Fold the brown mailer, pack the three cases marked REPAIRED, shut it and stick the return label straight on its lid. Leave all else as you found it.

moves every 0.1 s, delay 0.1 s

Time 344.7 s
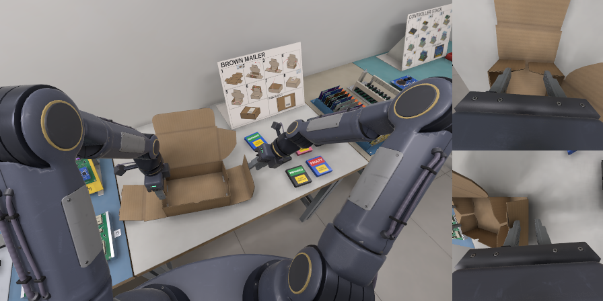C552 R524666360447584505582550526035e583558314 L447667338499600501481499598064e444545293 E490552

R469492494
R470500495
R471505496
R471508496
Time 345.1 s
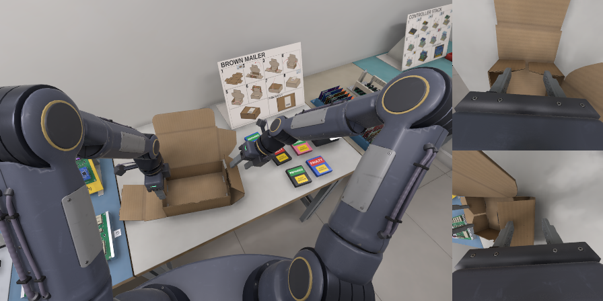C552 R511662358447585504582551526055e576555316 L447668339499600501481499598063e444545293 E490552

R472509496
R476511496501501498500
R483510497501501497500
R491506498
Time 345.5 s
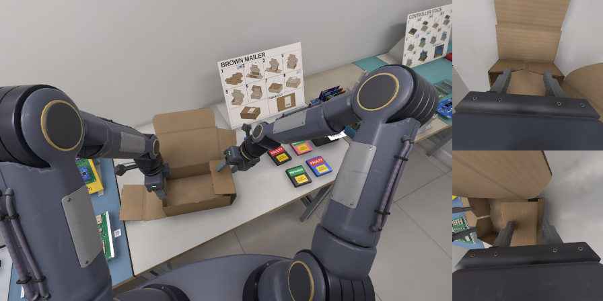C552 R500666356448585505583550526056e568556320 L447668339499600501481499598063e444545293 E490552

R497502499500500499500
hold
hold
hold
